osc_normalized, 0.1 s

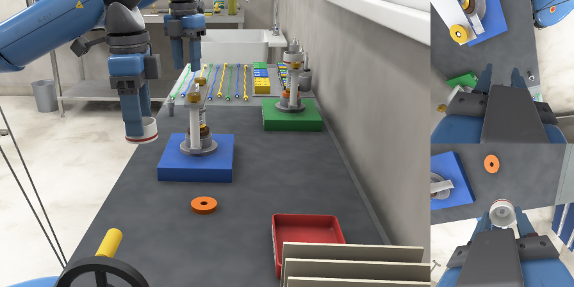R 530 -213 1039, 5 0 -100, -1 -100 0, 55. L 568 161 1057, 3 0 -100, -85 53 -3, 44. Base. Camera 705 -886 1288, -6 92 -39, 100 6 -1

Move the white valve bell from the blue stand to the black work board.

[-0.036, -0.100, -0.102, 0.001, 0.015, 0.004, 0.00, 0.049, -0.093, 0.025, 0.014, 0.013, -0.267, 0.07, 0.000, 0.000, 0.000]
